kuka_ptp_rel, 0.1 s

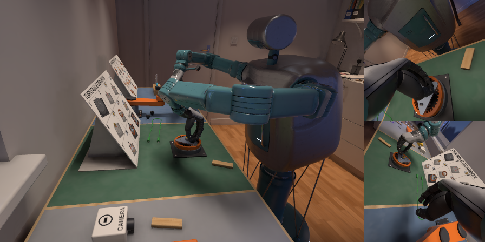R joints 119 74 -90 120 101 -61 -4, 502 -250 133, 0 0 -100, 63 78 0, 17, tips 15 31 125, 24 62 125, 6 63 125. L joints 115 27 -100 88 134 -82 -91, 476 81 67, 0 0 -100, 83 56 0, 15, tips 20 -30 124, 23 -62 125, 6 -58 124. Torso joints 130. Base. Camera 658 799 440, -17 -91 -38, -99 17 5

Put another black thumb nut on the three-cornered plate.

R: PTP_REL {A1 0.00, A2 -0.08, A3 -0.01, A4 -0.05, A5 -0.02, A6 -0.01, A7 0.04}
R: GRIP(17.0)
L: PTP_REL {A1 -0.32, A2 -1.41, A3 0.32, A4 -1.38, A5 -0.31, A6 -2.82, A7 -3.61}
L: GRIP(0.0)
L: SET_thumb({thumb_x -1.1, thumb_y -1.7, thumb_z -0.9})
L: SET_index({index_x 0.5, index_y 1.6, index_z 0.1})
L: SET_middle({middle_x 0.1, middle_y 1.2, middle_z -0.7})
